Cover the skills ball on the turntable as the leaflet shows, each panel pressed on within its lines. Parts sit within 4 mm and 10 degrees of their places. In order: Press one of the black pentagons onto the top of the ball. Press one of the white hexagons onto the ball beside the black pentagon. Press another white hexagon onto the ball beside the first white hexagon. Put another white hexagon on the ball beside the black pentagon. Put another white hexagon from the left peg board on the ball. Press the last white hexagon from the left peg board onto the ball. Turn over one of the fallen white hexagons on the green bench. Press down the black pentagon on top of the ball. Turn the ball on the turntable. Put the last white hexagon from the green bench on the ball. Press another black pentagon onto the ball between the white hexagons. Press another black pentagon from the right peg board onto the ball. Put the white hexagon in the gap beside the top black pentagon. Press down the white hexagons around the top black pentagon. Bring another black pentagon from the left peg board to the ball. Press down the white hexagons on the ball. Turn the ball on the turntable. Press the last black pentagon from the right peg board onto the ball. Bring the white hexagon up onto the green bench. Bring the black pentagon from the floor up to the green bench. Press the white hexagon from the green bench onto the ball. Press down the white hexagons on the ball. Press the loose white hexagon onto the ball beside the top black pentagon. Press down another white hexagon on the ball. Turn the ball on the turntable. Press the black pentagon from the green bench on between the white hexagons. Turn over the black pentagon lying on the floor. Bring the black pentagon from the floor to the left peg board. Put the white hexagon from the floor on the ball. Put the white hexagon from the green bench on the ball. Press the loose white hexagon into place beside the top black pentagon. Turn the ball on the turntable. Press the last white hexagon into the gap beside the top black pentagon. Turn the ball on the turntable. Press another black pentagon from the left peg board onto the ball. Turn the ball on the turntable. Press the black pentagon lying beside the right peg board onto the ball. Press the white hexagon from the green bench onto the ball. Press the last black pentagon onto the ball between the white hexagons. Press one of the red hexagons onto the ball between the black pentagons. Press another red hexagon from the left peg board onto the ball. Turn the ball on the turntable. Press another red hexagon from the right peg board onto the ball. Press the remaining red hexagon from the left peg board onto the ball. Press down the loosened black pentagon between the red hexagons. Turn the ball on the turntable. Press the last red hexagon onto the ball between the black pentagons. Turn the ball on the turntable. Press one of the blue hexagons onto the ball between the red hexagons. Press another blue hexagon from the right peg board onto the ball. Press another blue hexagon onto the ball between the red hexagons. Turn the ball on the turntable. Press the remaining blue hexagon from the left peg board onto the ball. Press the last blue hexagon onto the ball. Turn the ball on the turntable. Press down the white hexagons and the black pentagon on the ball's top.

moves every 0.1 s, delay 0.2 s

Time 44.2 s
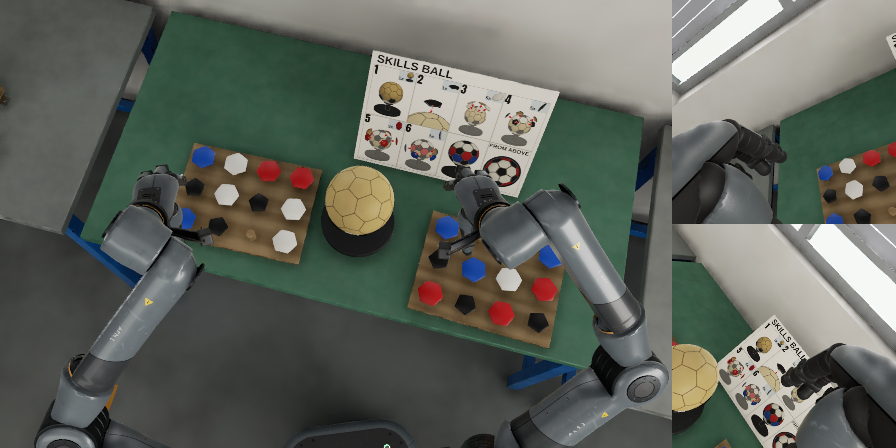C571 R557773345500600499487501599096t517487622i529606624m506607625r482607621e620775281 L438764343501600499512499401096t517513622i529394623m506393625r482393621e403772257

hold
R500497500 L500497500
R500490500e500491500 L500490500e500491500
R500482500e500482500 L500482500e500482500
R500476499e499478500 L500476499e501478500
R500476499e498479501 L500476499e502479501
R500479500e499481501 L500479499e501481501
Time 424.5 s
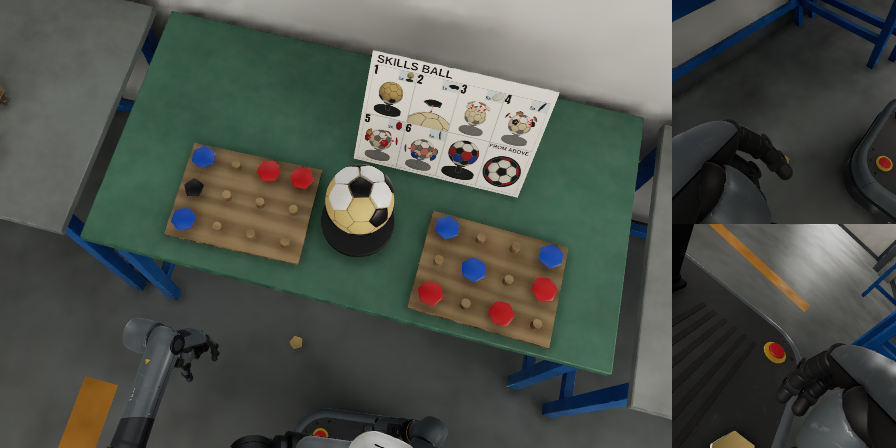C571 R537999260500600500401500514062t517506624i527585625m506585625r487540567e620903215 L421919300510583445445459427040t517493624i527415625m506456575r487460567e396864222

R498507498t500502500m500499500r500499500
R498507498t500503500i500498500m500498500r500499500
R498507499t500500499i500499500m500501500r500500501
R499505499
Rt500499500
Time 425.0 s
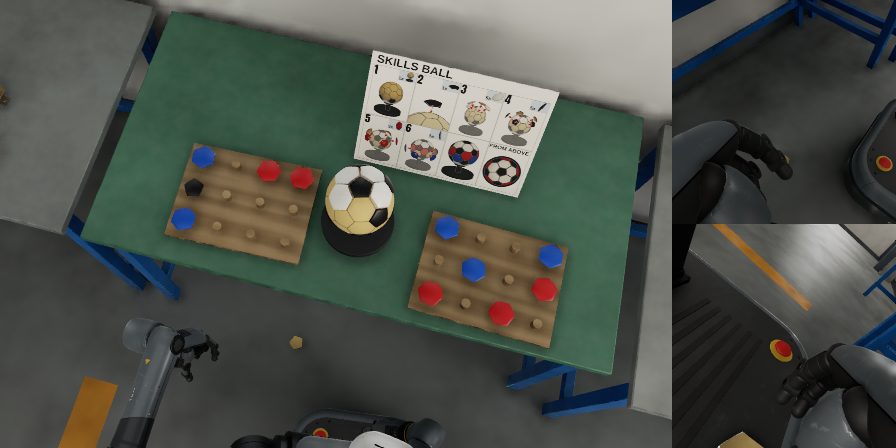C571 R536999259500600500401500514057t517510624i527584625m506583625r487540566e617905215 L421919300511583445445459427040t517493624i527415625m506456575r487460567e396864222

R500500500
hold
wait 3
R499508501
R498516502501501500500
R498516502
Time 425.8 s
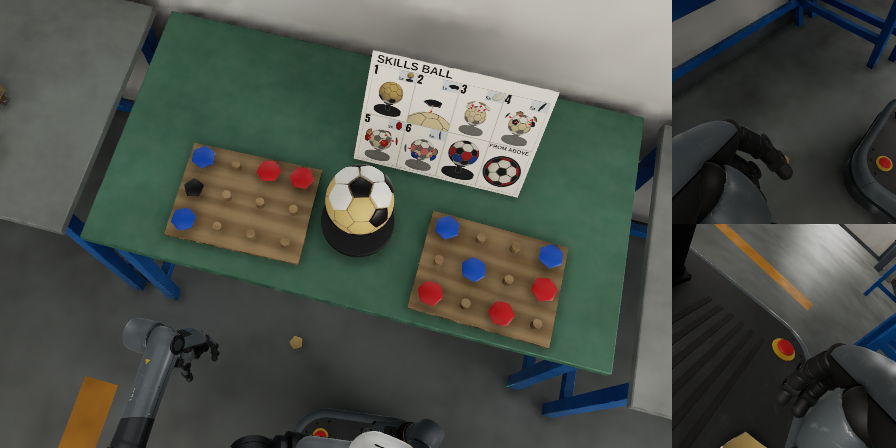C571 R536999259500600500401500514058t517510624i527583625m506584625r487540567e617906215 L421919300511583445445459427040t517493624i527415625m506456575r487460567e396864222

R500513500
R500510500
R501509500
R500507500
R500506500
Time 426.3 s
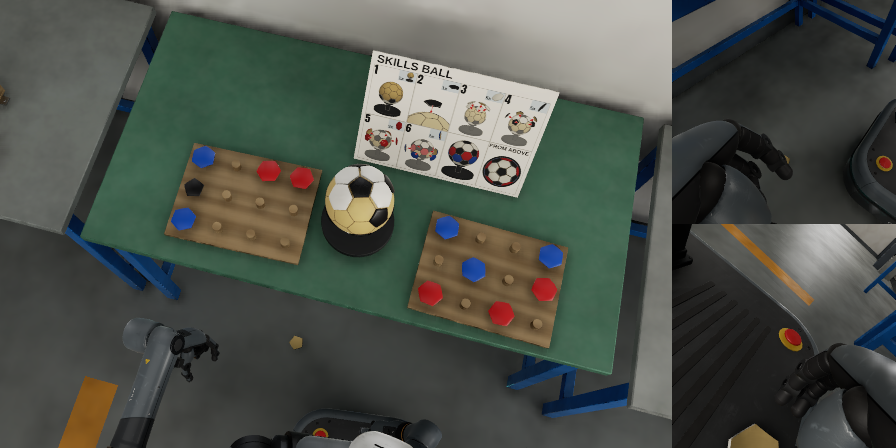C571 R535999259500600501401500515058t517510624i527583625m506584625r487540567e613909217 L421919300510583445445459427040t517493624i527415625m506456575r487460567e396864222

R500503500
hold
hold
R500500500
R500501500
R500502500
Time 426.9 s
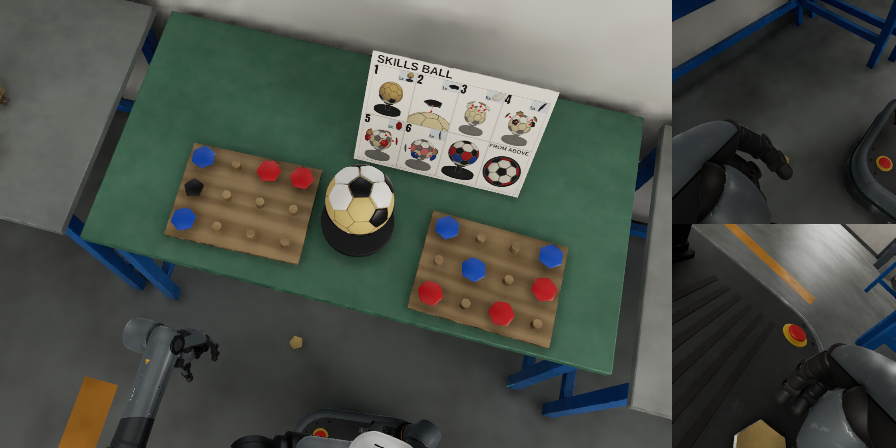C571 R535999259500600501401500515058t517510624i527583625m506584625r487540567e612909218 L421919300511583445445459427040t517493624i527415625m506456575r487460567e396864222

R500503500
hold
R500502500
R500502500
R500502500
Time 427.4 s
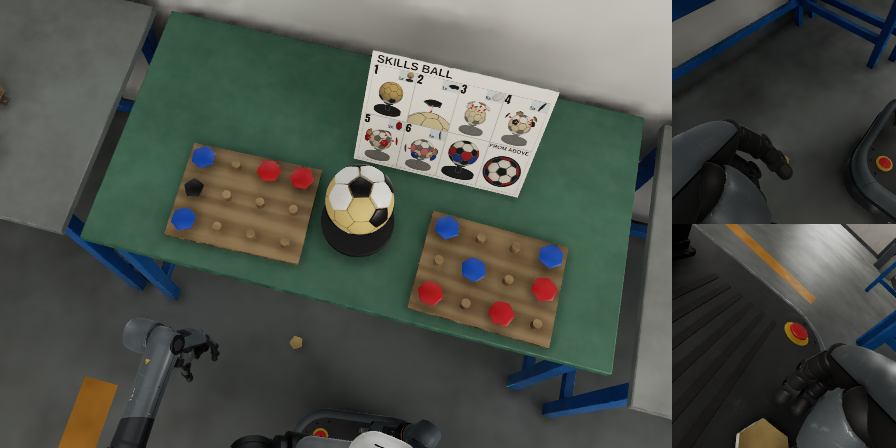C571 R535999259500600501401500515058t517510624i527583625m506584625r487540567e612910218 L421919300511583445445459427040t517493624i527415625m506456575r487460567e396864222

R500502500
R500503500
hold
R499502500
hold
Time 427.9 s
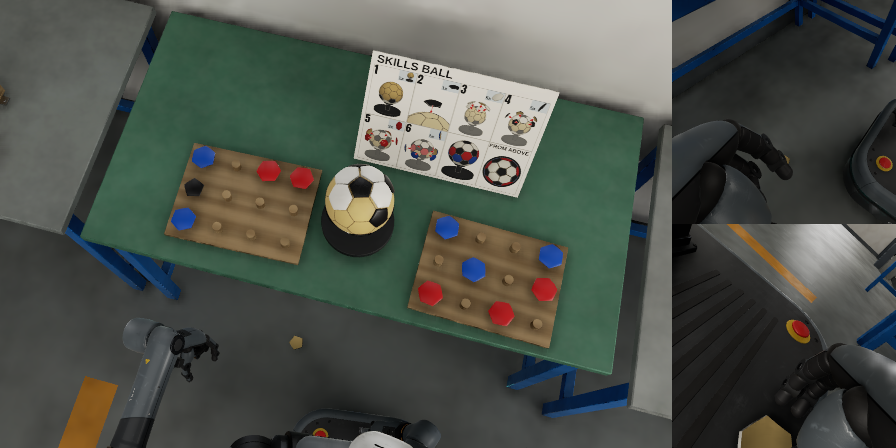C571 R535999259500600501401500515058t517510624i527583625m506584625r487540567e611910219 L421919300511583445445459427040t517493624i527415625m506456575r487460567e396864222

R500501500
hold
hold
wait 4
R500500499500500501500
R501500499500500502500
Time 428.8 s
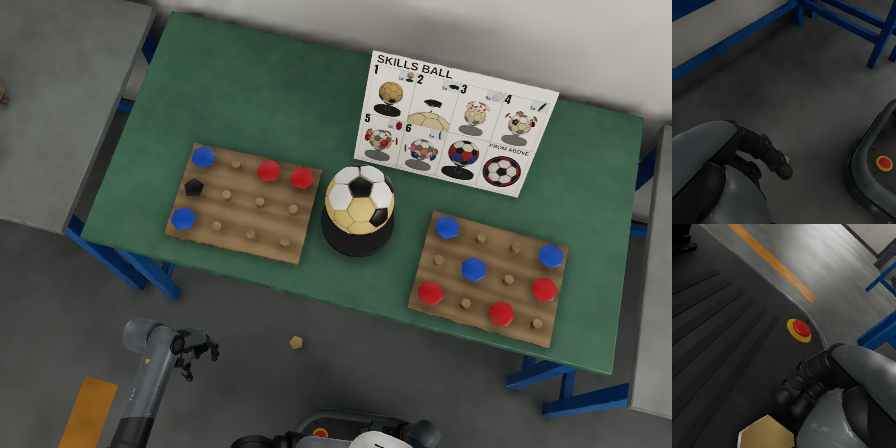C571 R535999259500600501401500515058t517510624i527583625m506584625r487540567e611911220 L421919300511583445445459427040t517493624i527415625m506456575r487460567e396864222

hold
R500500501
hold
hold
R500499501495500501500
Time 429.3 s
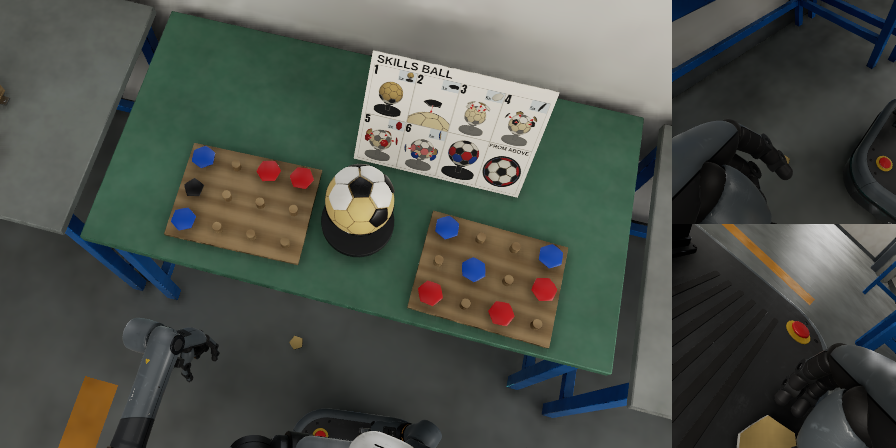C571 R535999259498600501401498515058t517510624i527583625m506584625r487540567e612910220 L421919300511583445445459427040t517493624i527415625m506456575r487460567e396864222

R500498501490500503500
R501498501488499503500e508497530
R501499501488499503500
R500499500489500503500
R500500501490500503500
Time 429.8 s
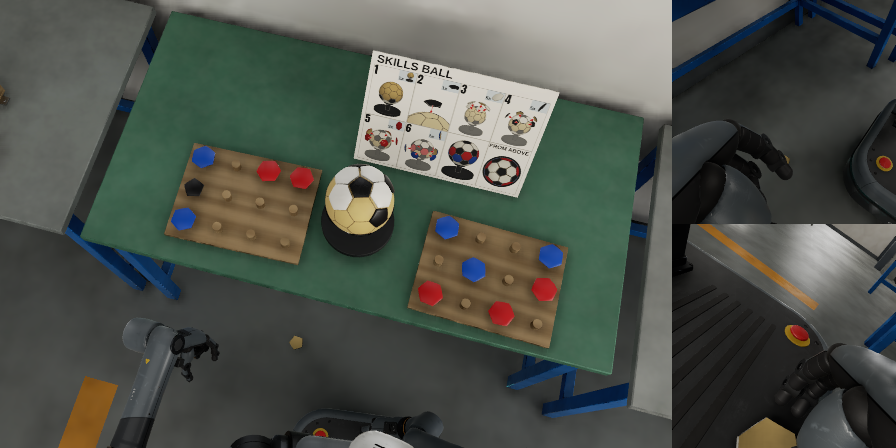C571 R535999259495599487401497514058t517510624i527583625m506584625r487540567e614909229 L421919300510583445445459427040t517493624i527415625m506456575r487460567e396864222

R500501500493500502500
hold
hold
hold
R500496500
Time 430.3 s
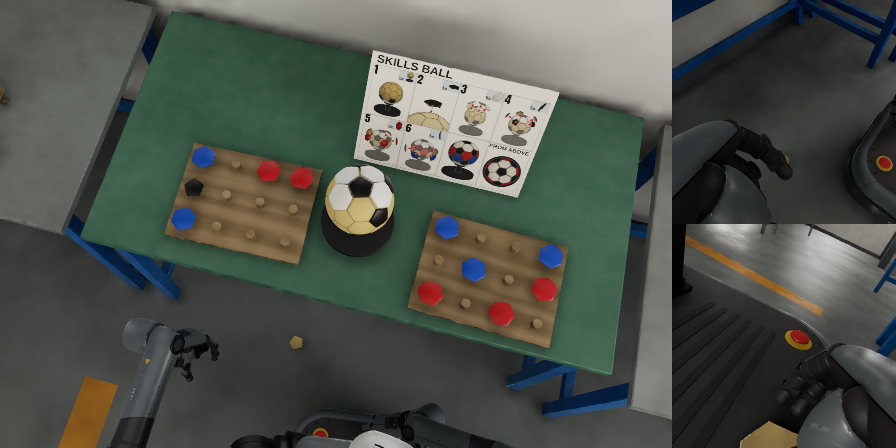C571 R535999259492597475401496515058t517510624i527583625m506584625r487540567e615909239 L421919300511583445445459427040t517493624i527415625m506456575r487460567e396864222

R500492500
R500491500
R500492499500499500500t500503500i500498500m500497500
R501495496499497501500t500509500i499492500m500491500
R501498494498495501500t500512500i499488500m500488500
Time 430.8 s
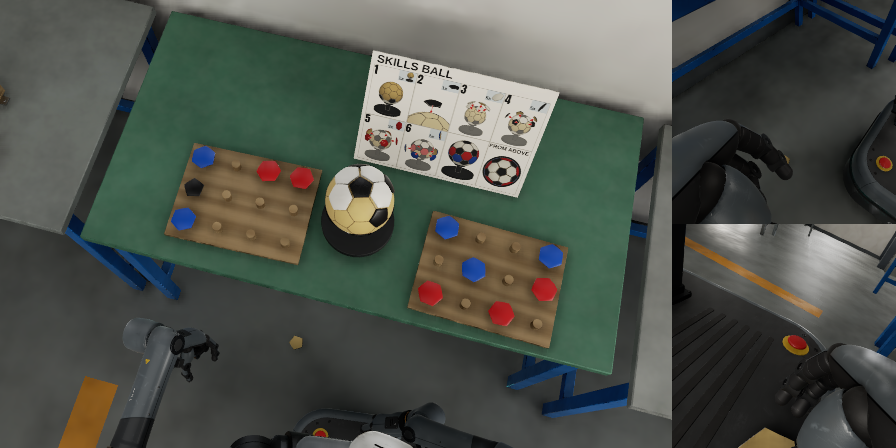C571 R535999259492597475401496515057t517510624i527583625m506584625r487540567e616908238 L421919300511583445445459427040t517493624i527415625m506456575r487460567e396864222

R501500493497494501500t500511500i499488500m500488500
R501500492497494502500t500510500i499494500m500494500
R502500492498494502500t500503500i500495500m500495500
R502500491497494501500t500503500e500499509
R501500492497494501500t500501499i500497499m500497499
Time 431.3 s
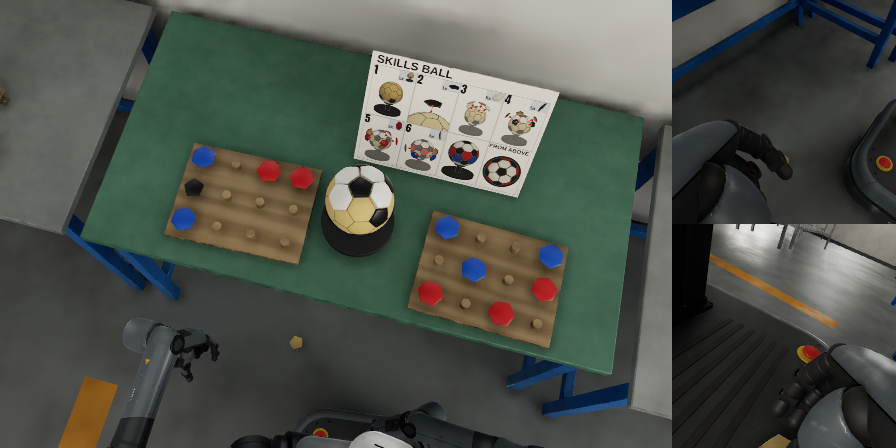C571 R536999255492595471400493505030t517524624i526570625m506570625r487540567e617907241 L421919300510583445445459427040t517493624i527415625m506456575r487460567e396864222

R501500493497494502500t500506499i500496499m500496499r500500498
R502500491497494502500t500501500i500499500m500499500r500501500
R502499493497494501500t500503500i500498500m500498500r500500499
R501499496t500499500i500502500m500502500r500500501
R500501499t500499500
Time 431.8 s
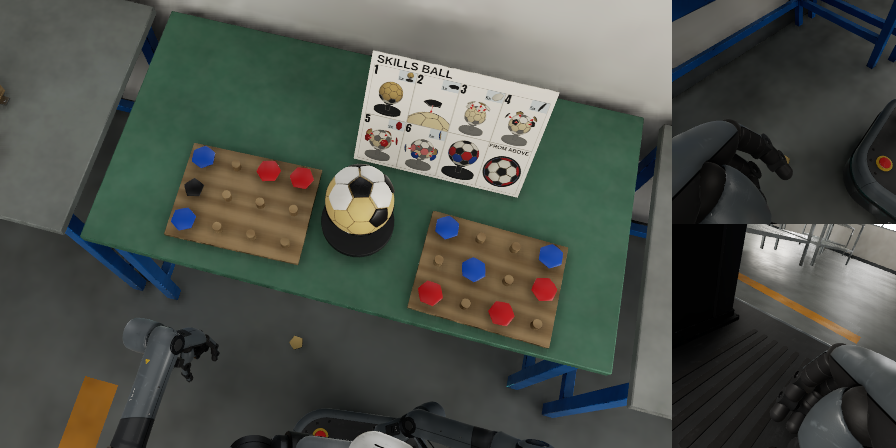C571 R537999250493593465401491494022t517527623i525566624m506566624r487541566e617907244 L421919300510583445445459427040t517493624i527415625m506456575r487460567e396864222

R500505500
R500509501
R500508501
R500506500
R500503500
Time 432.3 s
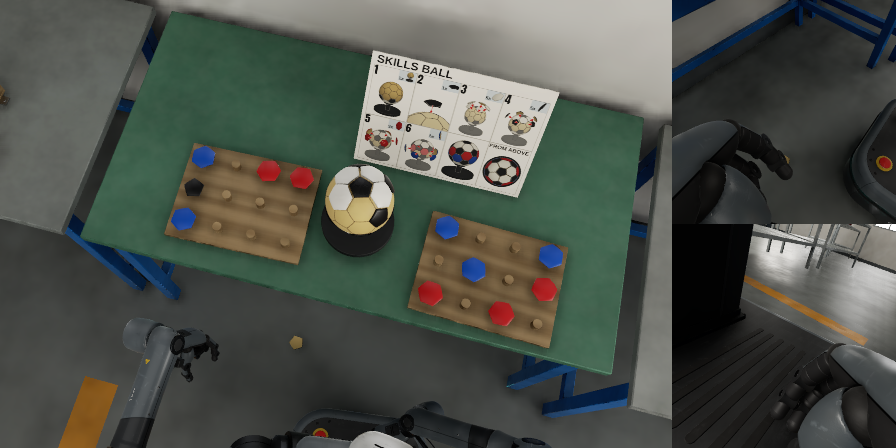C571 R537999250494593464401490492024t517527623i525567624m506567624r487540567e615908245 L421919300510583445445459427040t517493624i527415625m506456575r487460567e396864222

hold
hold
R500501500502500500500t500499500i500501500m500501500
R501502500504500500500
hold
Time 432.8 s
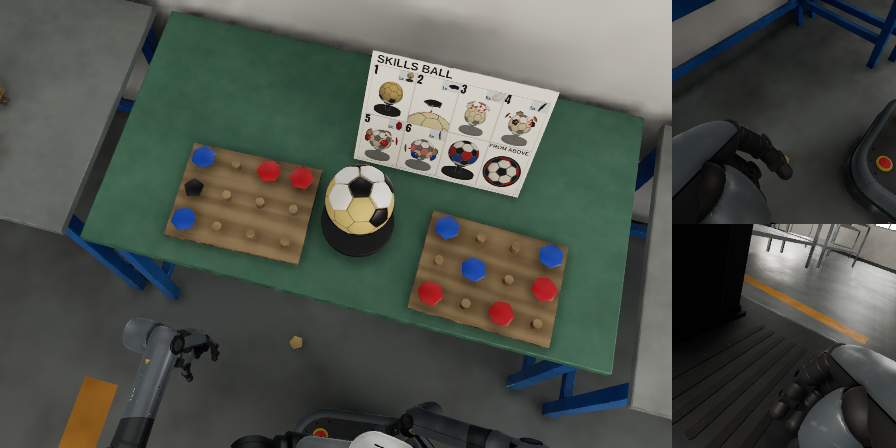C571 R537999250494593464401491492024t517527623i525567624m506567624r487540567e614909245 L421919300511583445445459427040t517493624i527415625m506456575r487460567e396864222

R500500500
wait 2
Rt500499500i500501500
hold
R500500502
R500500505
R501500506
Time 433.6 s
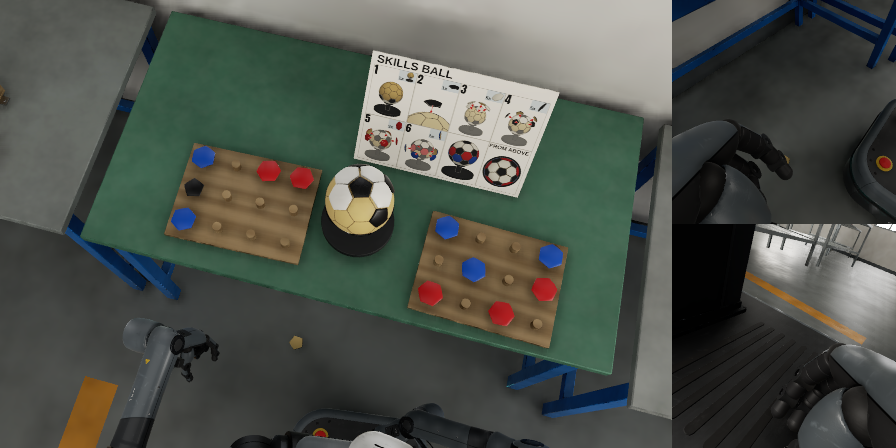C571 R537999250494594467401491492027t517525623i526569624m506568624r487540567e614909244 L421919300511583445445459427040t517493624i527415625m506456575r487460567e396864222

R501500506
R501500506
R501500506
R500500505
R500500505
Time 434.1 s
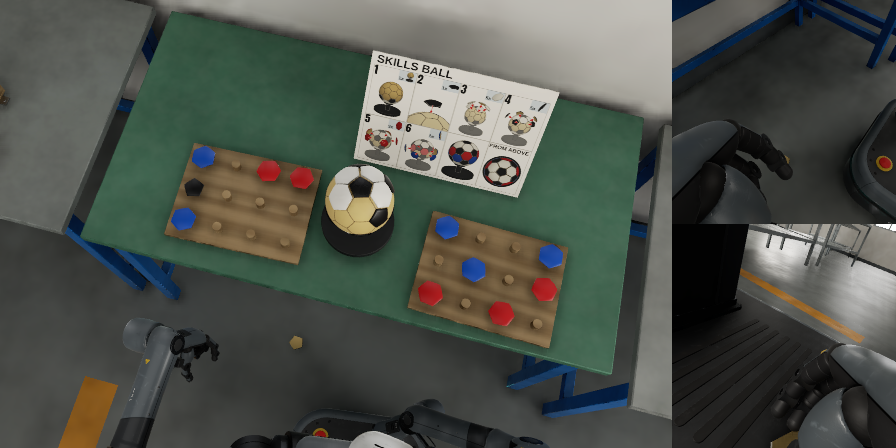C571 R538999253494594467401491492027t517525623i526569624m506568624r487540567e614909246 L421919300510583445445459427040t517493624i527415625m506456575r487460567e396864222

R501500506
R501500505
R501500503
hold
hold
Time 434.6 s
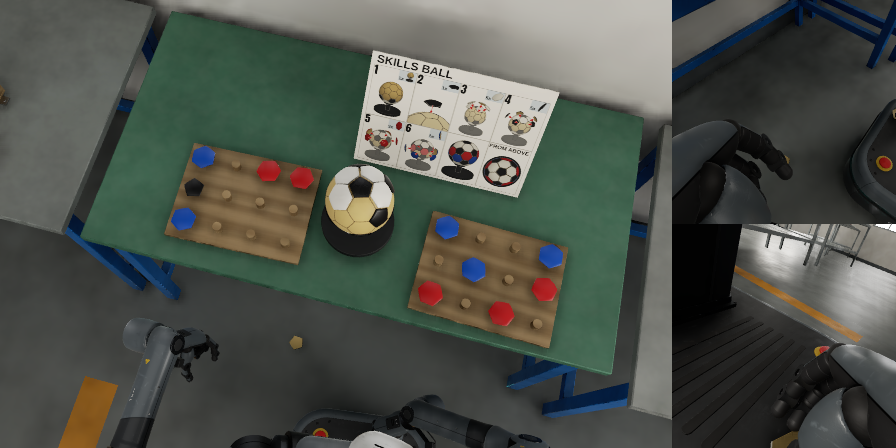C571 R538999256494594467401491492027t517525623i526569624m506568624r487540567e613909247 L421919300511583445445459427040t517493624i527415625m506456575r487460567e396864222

hold
R500500502500503500500
R500500504500506500500
R500500505500508500500
R499500505500510500500
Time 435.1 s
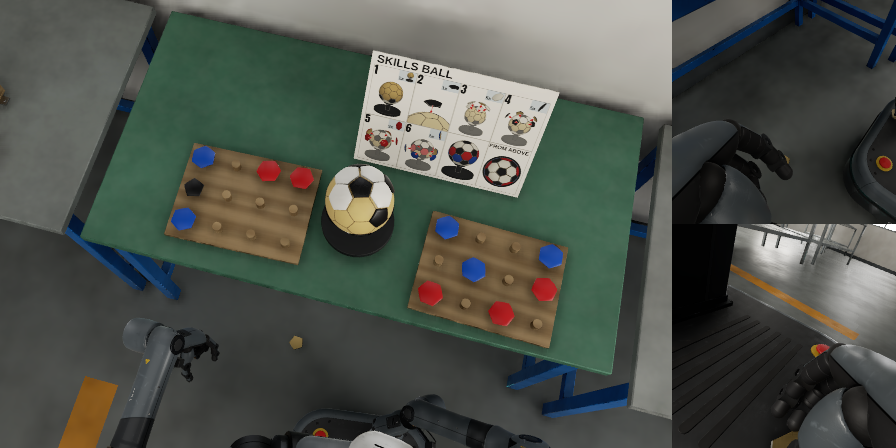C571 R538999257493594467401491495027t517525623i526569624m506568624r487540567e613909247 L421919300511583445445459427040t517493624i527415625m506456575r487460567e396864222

R499500505500512500500
R500500506500514500500
R500499505500514500500
R500500505501514500500e505498492
R500500505501514500500
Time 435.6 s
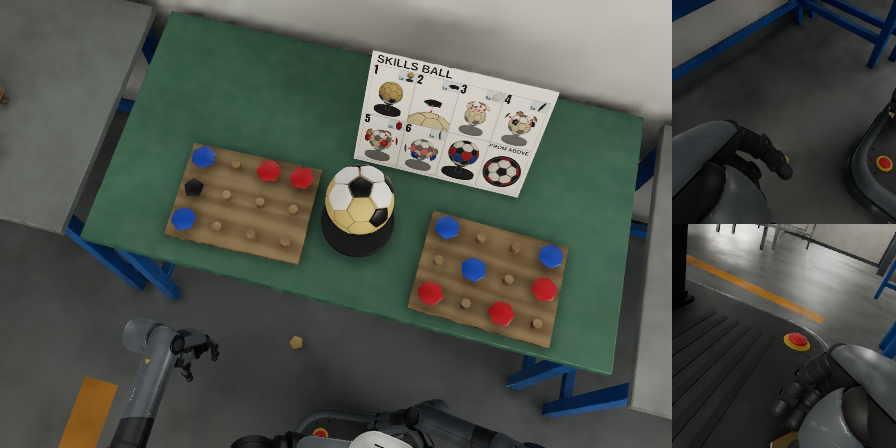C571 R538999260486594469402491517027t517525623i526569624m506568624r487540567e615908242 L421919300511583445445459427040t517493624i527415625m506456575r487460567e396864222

R501500506500513500500
R502500505500511500500
R502500504501509500500
R502500505501505500500
R502500504500502500500
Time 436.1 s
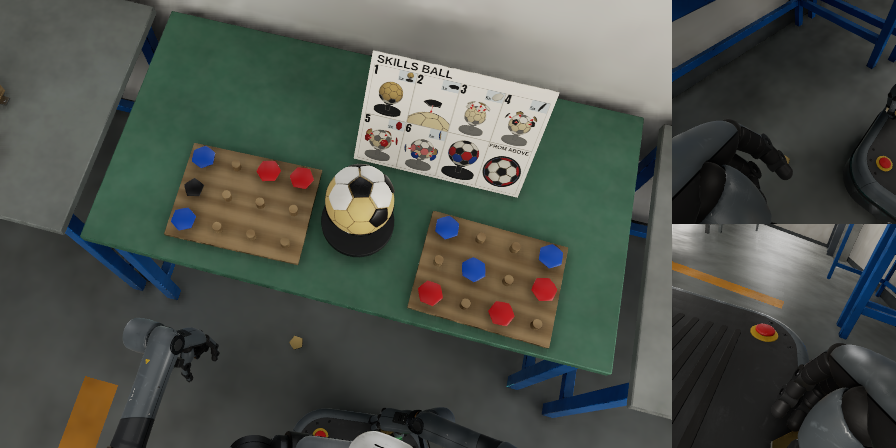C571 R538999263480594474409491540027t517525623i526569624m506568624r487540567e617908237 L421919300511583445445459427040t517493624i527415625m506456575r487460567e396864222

hold
hold
hold
hold
R501500501
R503500503
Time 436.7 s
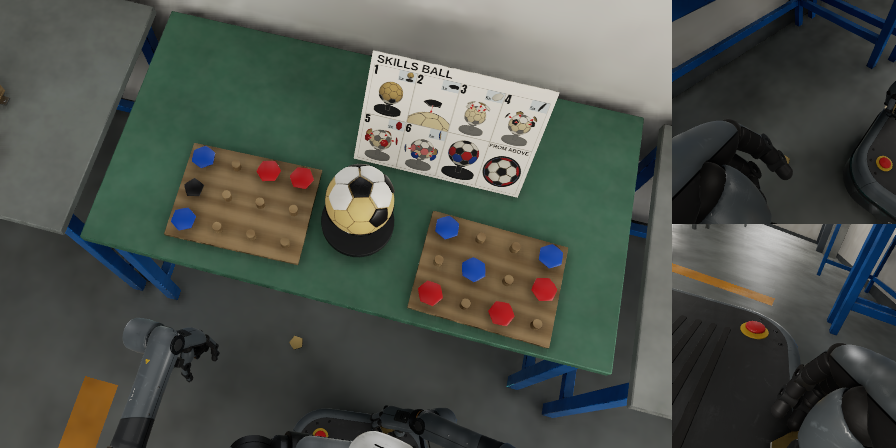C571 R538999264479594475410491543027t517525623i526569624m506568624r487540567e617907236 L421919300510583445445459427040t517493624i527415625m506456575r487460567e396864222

R503500504
R503500504
R502500504
R502500503
R502500502
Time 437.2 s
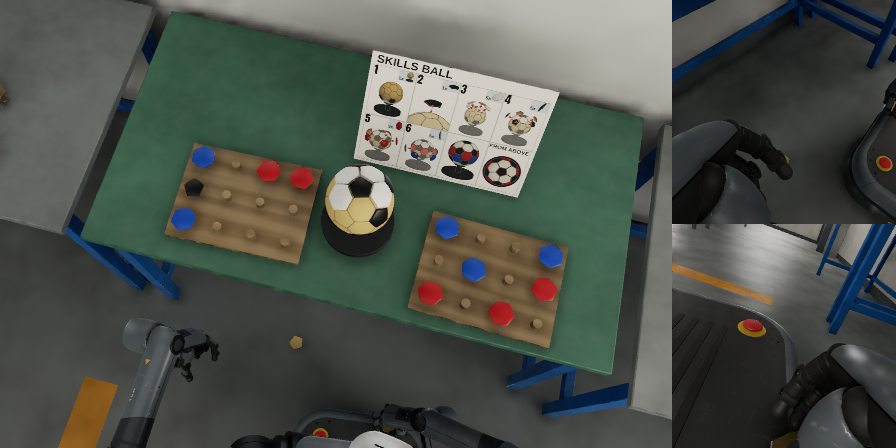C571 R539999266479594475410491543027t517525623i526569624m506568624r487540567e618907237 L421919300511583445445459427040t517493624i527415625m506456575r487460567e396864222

R502500502
hold
hold
hold
R499496499
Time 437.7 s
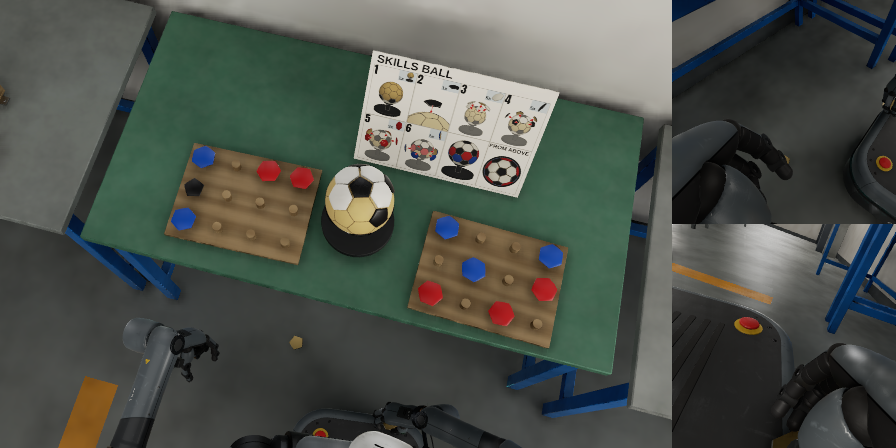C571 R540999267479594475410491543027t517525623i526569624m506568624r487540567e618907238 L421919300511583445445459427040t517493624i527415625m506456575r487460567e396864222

R498491498
R499486498
R500484499500501500500t500496500i500503500m500504500
R501485501498506497500t500490500i501509500m500510500
R500488503497512495500i501509500
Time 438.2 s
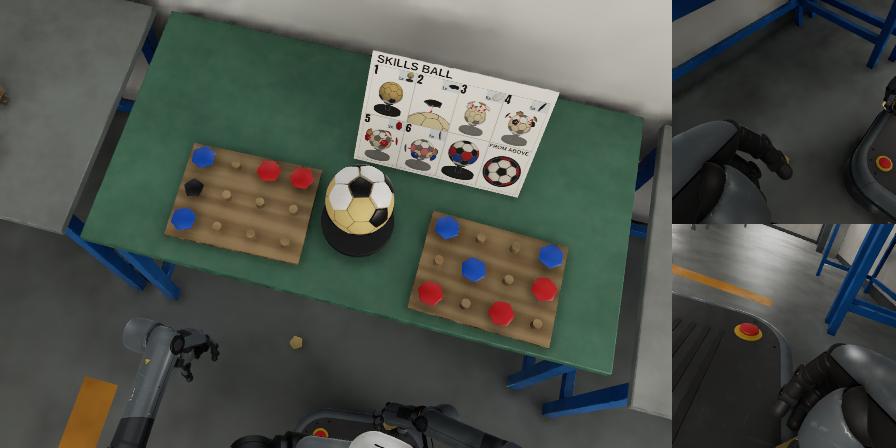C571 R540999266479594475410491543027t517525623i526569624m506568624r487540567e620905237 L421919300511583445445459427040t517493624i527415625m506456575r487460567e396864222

R501489504497516494500
R502489504497516493500
R502490504497516492500
R502490504497516492500
R502490504497516492500
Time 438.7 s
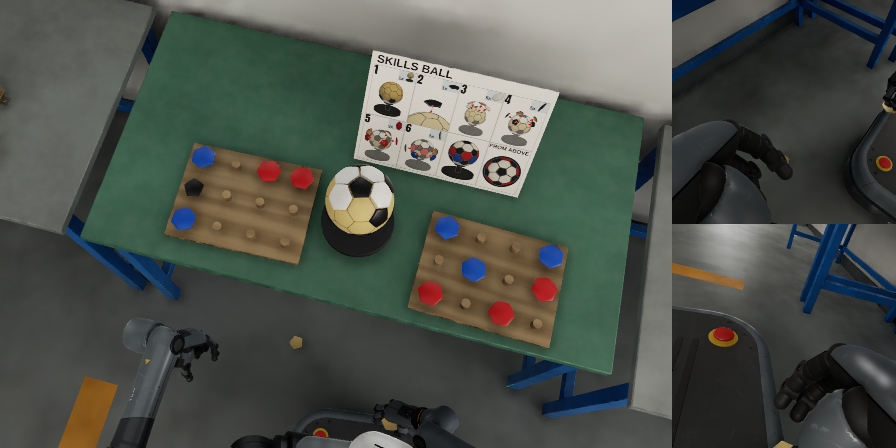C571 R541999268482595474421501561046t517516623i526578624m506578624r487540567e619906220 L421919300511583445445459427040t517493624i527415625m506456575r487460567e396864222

R502490504497516493500
R502489504497515493500
R502489503497515492500
R501490504497516492500
R501490504497516493500
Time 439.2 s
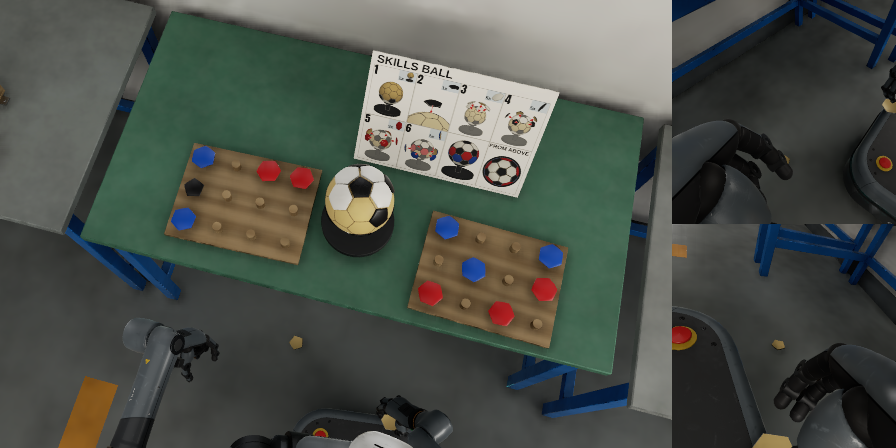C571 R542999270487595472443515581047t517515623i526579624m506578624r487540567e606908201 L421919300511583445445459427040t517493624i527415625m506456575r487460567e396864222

R501489504497515493500
R501490504497515492500
R501490504497515492500
R501489504497515493500
R501489504496515493500
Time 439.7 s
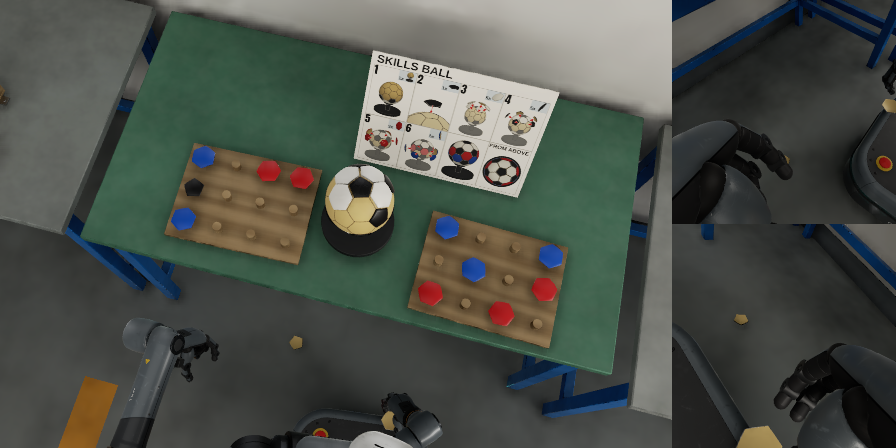C571 R543996273491595470472527592047t517515623i526579624m506578624r487540567e589909191 L421919300510583445445459427040t517493624i527415625m506456575r487460567e396864222

R502490504496516492500
R502490504497515492500e481502501
R501490504497514493500e492503504
R500494503498509496500e497503504
R500498501
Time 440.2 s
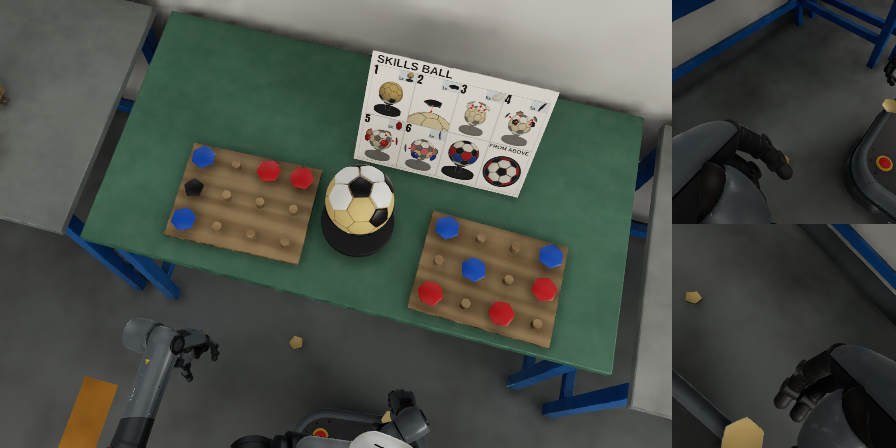C571 R544990275495594466505534594047t517515623i526579624m506578624r487540567e575909189 L421919300511583445445459427040t517493624i527415625m506456575r487460567e396864222

hold
hold
R500501500
R500505500e500504500 L500504500e500504501
R500511500e500511500 L500512500e500511501
R500518500e500518500 L500519500e500517501
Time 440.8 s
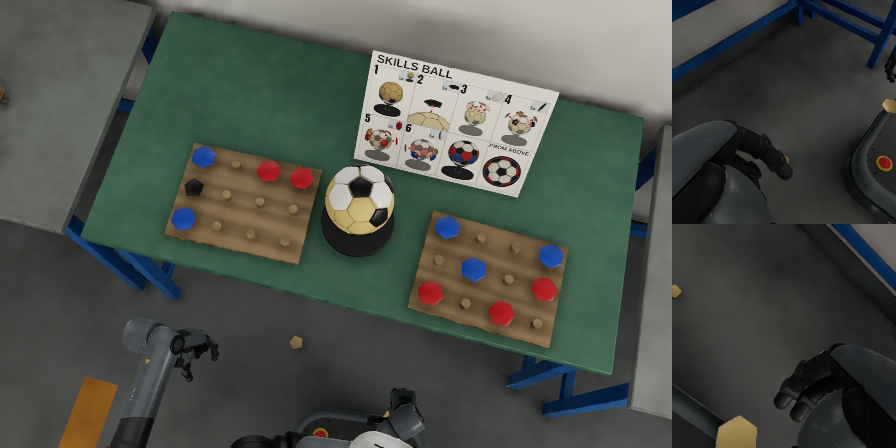C571 R545989276495593465513536592047t517515623i526579624m506578624r487540567e574910190 L421919300511583445445459427040t517493624i527415625m506456575r487460567e396864222

R500524500e500521501 L500524500e500521501
R500525500e500521501 L500525500e500522501
R500522500e500520500 L500522500e500521501
R500520500e500520500 L500520500e500520501
R500519500e500520499 L500518500e500520501
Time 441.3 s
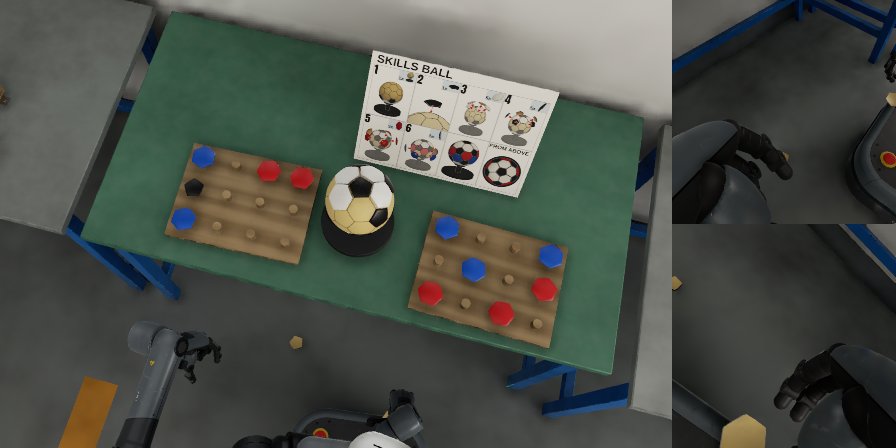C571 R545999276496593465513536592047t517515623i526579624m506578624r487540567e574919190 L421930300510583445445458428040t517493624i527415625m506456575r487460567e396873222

R500519500e500520500 L500519500e500520501
R500520500e500520500 L500520500e500520501
R500518500e500520499 L500518500e500520501
R500512500e500518498 L500512500e500518500
Le500510501
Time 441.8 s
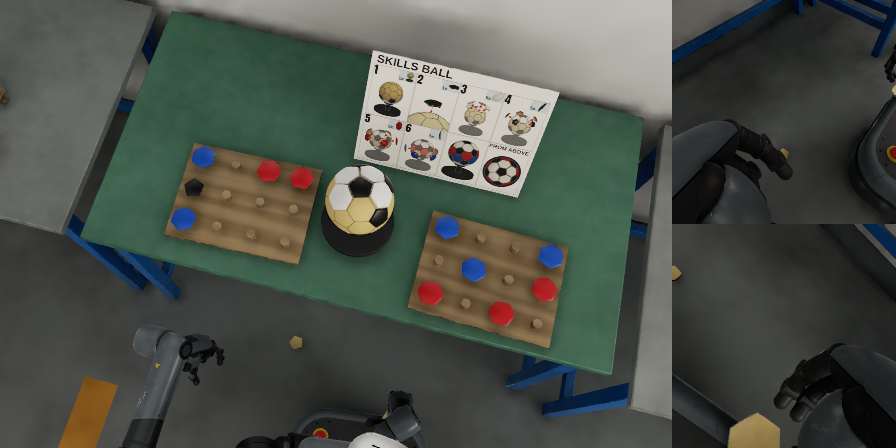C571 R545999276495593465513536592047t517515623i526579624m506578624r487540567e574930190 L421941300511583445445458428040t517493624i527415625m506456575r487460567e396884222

R500501500
hold
hold
hold
Re514502504
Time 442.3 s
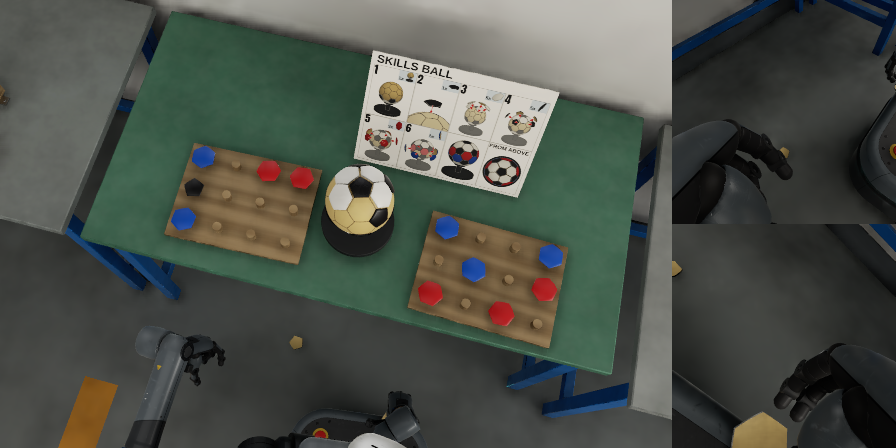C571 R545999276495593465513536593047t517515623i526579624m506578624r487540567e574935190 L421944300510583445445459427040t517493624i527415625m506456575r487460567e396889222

Re535505513
R500500501e547505520
Re549503526
Re547500529
Re543498532
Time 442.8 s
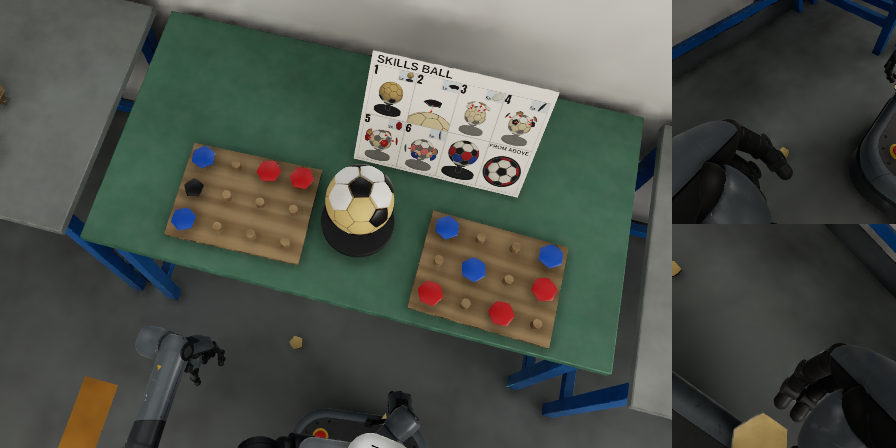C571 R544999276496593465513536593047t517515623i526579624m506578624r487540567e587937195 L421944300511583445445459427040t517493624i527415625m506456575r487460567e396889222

Re540495535
R500499501e536493538
R500499501500500500500e532492540
R500500501e529490541
Re525489542
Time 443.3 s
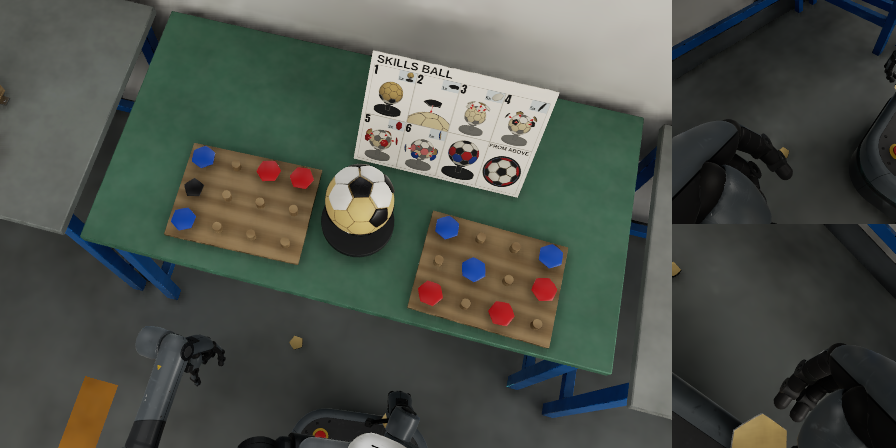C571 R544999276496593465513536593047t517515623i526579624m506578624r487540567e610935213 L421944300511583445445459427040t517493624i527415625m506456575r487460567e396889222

R500500501500500501500e521487542
Re517486542
Re513485543
Re509484543
Re505483543
